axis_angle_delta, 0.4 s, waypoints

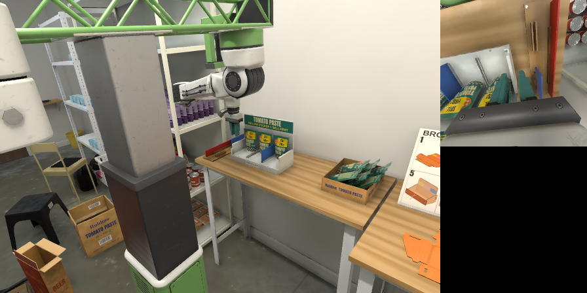R 677 358 144, 0 0 -100, 5 100 0, 24. Base. Camera -354 -544 631, 65 66 -38, 68 -73 -9

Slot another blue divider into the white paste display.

position: 3.0 6.9 -0.6; rotation: 0.99 -0.17 0.03 0.3
base: 0.0 0.0 0.0
